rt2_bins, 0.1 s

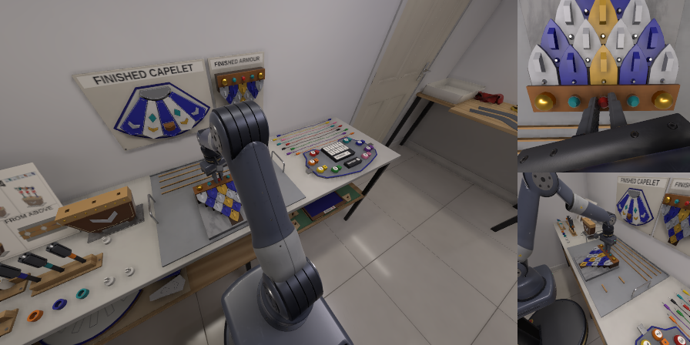R 564 23 85, -1 1 -100, -27 96 1, 17. Base. Camera 12 115 675, 61 -33 -72, -48 -88 0

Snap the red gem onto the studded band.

0 128 128 125 128 128 128 234 128 128 128
